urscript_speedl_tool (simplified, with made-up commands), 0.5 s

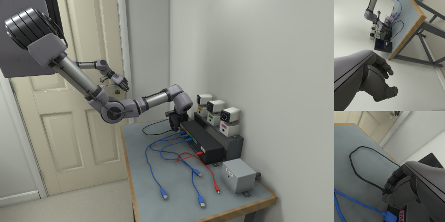R 43 459 890, 7 99 8, -32 -5 95, 14, tips 15 33 124, 22 61 125, 5 61 126, -12 43 56, -28 40 51. L -325 362 1361, 51 81 29, -64 13 75, 29, tips 15 -25 124, 22 -69 125, 5 -69 125, -11 -40 66, -27 -38 59. Base. Camera 514, 0 37 93, 100 0 0

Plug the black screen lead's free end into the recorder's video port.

right: speedl(in_tool([-0.024, 0.000, 0.003, 0.04, 0.01, -0.06]), a=5)
right: rq_move(255)
right: set_thumb([0.002, -0.003, 0.003])
right: set_index([-0.002, -0.002, -0.001])
right: set_middle([0.000, 0.000, -0.002])
right: set_ring([0.000, 0.000, 0.000])
right: set_little([0.000, 0.000, 0.000])
left: speedl(in_tool([0.000, 0.000, 0.000, 0.00, 0.00, 0.00]), a=5)
left: rq_move(177)
left: set_thumb([0.000, 0.000, 0.000])
left: set_index([0.000, 0.000, 0.000])
left: set_middle([0.000, 0.000, 0.000])
left: set_ring([0.000, 0.000, 0.000])
left: set_little([0.000, 0.000, 0.000])
set_base([0.000, 0.000, 0.000])
